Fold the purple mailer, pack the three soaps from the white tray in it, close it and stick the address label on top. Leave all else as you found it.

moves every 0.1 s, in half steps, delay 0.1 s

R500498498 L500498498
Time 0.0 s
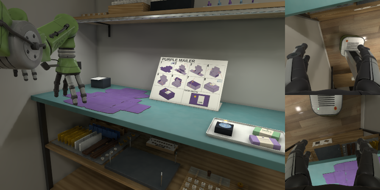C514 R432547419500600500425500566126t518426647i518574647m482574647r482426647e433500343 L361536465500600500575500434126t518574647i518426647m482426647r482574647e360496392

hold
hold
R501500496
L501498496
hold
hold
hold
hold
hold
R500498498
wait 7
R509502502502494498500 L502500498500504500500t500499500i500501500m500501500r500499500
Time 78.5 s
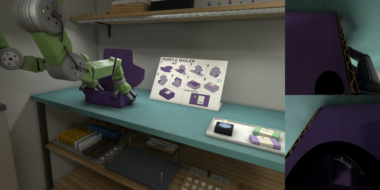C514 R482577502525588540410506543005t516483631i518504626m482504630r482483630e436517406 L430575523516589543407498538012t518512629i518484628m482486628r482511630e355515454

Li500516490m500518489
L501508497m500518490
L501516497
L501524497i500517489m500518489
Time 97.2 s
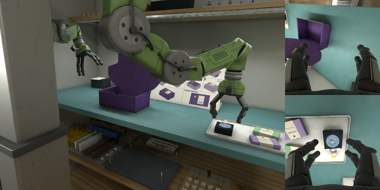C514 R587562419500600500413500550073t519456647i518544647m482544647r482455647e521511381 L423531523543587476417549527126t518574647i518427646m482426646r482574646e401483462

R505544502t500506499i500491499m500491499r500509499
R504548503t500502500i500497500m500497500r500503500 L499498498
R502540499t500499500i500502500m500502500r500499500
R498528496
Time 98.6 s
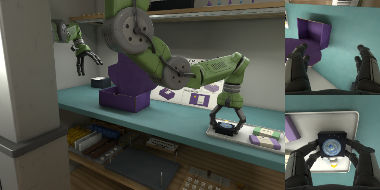C514 R588574419500600500413500550059t519463646i518537646m482537646r482463646e521515381 L423531523543587476417549527126t518574647i518427646m482426646r482574646e401483462

Rt500519496i500472493m500472493r500528493
hold
R499496498t500518496
R499486498
R499450498
R496412500
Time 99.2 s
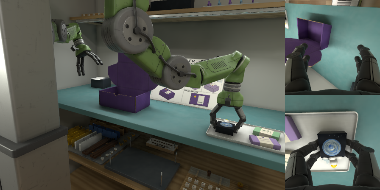C514 R588572419500600500413500550058t519463646i518537646m482537646r482463646e521515381 L423531523543587476417549527126t518574647i518427646m482426646r482574646e401483462

R481398515
R462404535
R438428562
R418454584
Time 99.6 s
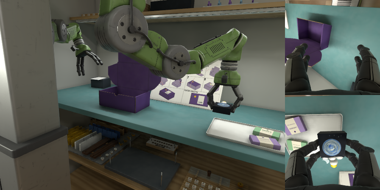C514 R580550427501600500413501550058t519463646i518537646m482537646r482463646e518506384 L423531523543587476417549527126t518574647i518427646m482426646r482574646e401483462

R406470591499498503500
R400476587
R391484576
R385492568
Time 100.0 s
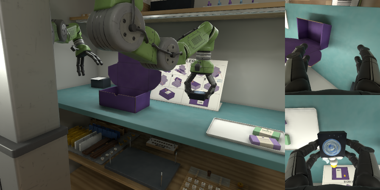C514 R562545444501600500413501549058t519463646i518537646m482537646r482463646e513503388 L423531524543587476417549527126t518574647i518427646m482426646r482574646e401483462

R382498563e465502515
R382498563e467502518
R380498564
R380498564
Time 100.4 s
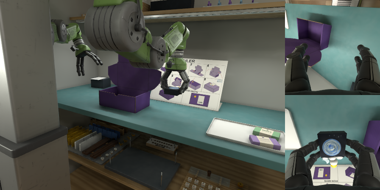C514 R536545458501600500413501549058t519463646i518537646m482537646r482463646e505502391 L423531523543587476417549527126t518574647i518427646m482426646r482574646e401483462

R382500563
R382500563
R380498564
R380498564
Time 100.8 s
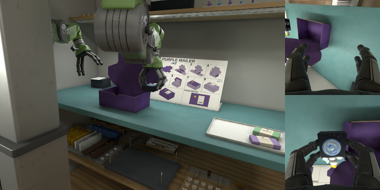C514 R511545473500600499413501549058t519463646i518537646m482537646r482463646e498499397 L423531523543587476417549527126t518574647i518427646m482426646r482574646e401483462

R382498563
R382500563
R384502564e458484564
R391510560
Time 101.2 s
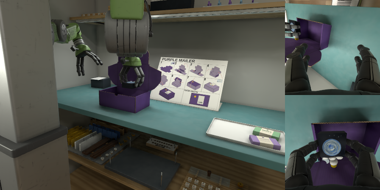C514 R482546489500600499413501549058t519463646i518537646m482537646r482463646e487494413 L423532523543587476417549527126t518574647i518427646m482426646r482574646e401483462

R418540543505500504500
R448570526507500508500
R474592510508500510500
R489592504508500510500
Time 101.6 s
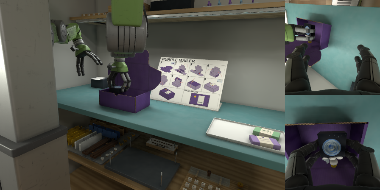C514 R469557496497600501413497549058t519463646i518537646m482537646r482463646e483496418 L423532524543587476417549527126t518574647i518427646m482426646r482574646e401483461

R497576499
R499552498
R499532498
R501518497
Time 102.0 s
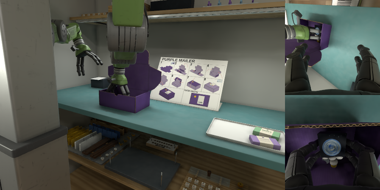C514 R468572496494600503413493549058t519463646i518537646m482537646r482463646e483502418 L423531523543587476417549527126t518574647i518427646m482426646r482574646e401483462

R501508497
hold
hold
hold
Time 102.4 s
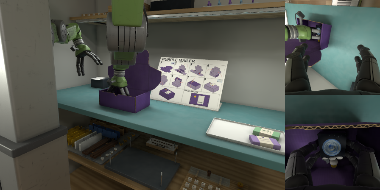C514 R468574496494600503413493549058t519463646i518537646m482537646r482463646e483503418 L423531523543587476417549527126t518574647i518427646m482426646r482574646e401483462

hold
R503498496
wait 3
Rt500509499i500486498m500486498r500514498
Rt500501500i500499500m500499500r500501500
Rt500499500i500501500m500501500r500499500
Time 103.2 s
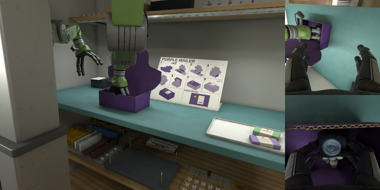C514 R468574496494600503413493549058t519463646i518537646m482537646r482463646e483503418 L423531523543587476417549527126t518574647i518427646m482426646r482574646e401483462

Rt500498500i500501500m500501500r500499500
Rt500498500i500501500m500501500r500498500
Rt500497500i500502500m500502500r500498500
Rt500497500i500504500m500503500r500496500
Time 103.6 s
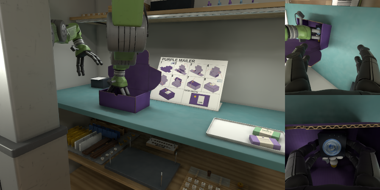C514 R468574496494600503413493549063t519461646i518539646m482539646r482461646e483503418 L423531523543587476417549527126t518574647i518427646m482426646r482574646e401483462

Ri500503500r500497500
hold
hold
hold
R501494497
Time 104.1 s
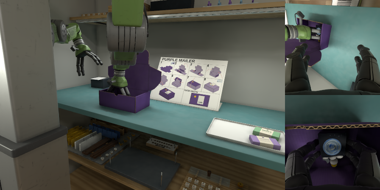C514 R468574496494600503413493549068t519458646i518542646m482542646r482458646e483503418 L423531523543587476417549527126t518574647i518427646m482426646r482574646e401483462

R503484496
R503468494
R505442493499500498500
R508412493497500495500
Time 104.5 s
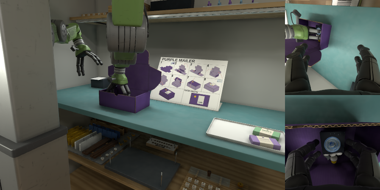C514 R469569496494600503413493549068t519458646i518542646m482542646r482458646e484502417 L423532524543587475417549527126t518574647i518427646m482426646r482574646e401483462

R518398488496496493500
R538402477495492491500
R567428461494484494500
R599466443496474497500
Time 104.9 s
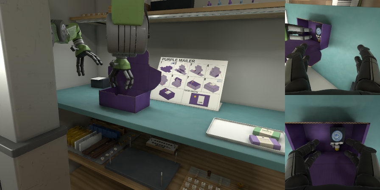C514 R475548493499600502411499545069t519458646i518542646m482542646r482458646e484495416 L423532524544587475417549527126t518574647i518427646m482426646r482574646e401483462

R618494433497468499500
R625502429497468499500
R623502430499468498500
R622504431499468498500
